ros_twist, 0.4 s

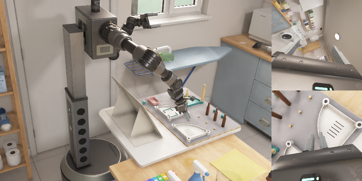R 403 -682 966, 39 -30 -87, -61 -79 0, 17. L 521 -30 1398, 76 -62 20, -46 -29 84, 110. Base. Camera -622 -1909 2010, 41 77 -48, 89 -44 4

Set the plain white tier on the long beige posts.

right_twist: {linear: {x: -0.004, y: -0.011, z: -0.005}, angular: {x: 0.00, y: 0.00, z: 0.00}}
right_gripper: {position: 0.017}
left_twist: {linear: {x: 0.000, y: 0.000, z: 0.000}, angular: {x: 0.00, y: 0.00, z: 0.00}}
left_gripper: {position: 0.110}
cmd_vel: {linear: {x: 0.000, y: 0.000}, angular: {z: 0.000}}
